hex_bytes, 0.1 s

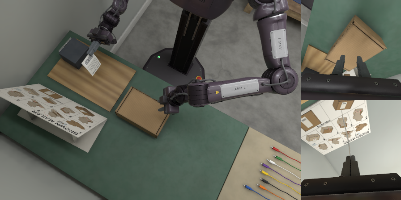R -244 950 522, -41 -4 -91, 86 -35 -37, 0. L 80 1004 291, -37 93 4, 4 6 -100, 30. Base. Camera 1974, 3 95 30, 100 -3 0

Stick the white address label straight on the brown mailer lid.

83F91E86A7C9808723FFF7967F77CD82A7EE6AEBA0800800800
